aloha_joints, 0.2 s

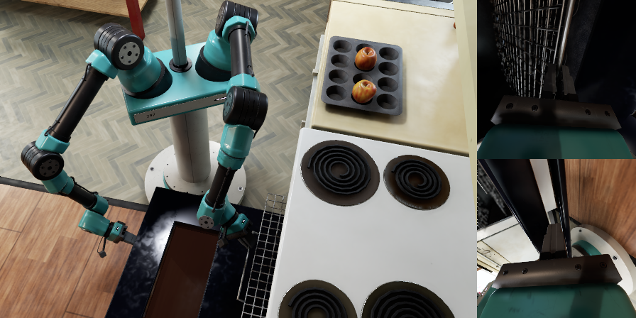R joints 64 98 83 -113 -44 74, 373 -359 299, 45 75 -48, -25 -41 -88, 0. L joints -17 83 81 70 -59 70, 669 44 615, 65 46 -61, -34 -54 -77, 8. Camera 1237 -218 1987, -54 20 -82, 32 95 2
[-0.305, 1.453, 1.412, 1.221, -1.032, 1.223, 0.08, 1.114, 1.717, 1.449, -1.968, -0.769, 1.294, 0.00]

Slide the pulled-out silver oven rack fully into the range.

[-0.220, 1.432, 1.376, 1.173, -0.987, 1.162, 0.00, 1.106, 1.748, 1.409, -1.973, -0.785, 1.308, 0.00]
